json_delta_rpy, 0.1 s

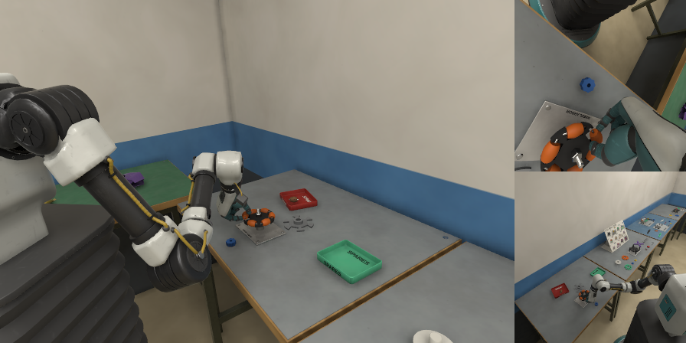R 449 -333 63, 63 -35 -69, -19 80 -57, 8, tips 15 31 125, 15 63 125, 6 44 65, -10 42 58, -22 41 53. Base. Camera -394 -622 526, 91 25 -34, 23 -97 -9

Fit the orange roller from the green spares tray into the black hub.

{"arm": {"position": {"x": 0.1, "y": 0.0, "z": -1.2}, "grip": 0.00}}
